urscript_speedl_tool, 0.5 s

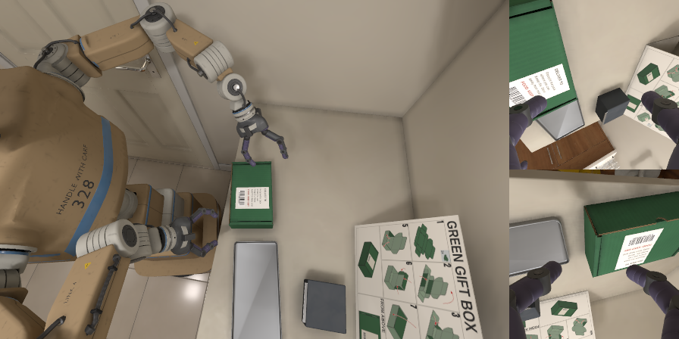R -147 680 116, 55 80 26, 0 -31 95, 63, tips 0 -40 146, 0 40 146. L 16 631 320, 40 76 -50, 88 -47 -1, 93, tips 0 55 146, 0 -55 146. Base. Camera 1670, -4 91 41, 100 4 0

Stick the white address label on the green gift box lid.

speedl(in_tool([-0.012, -0.019, -0.013, 0.00, 0.00, 0.00]), a=5) # right
rq_move(127) # right
set_thumb([0.000, 0.000, 0.000]) # right
set_index([0.000, 0.000, 0.000]) # right
speedl(in_tool([0.000, 0.000, 0.000, 0.00, 0.00, 0.00]), a=5) # left
rq_move(66) # left
set_thumb([0.000, 0.000, 0.000]) # left
set_index([0.000, 0.000, 0.000]) # left
set_base([0.000, 0.000, 0.000])
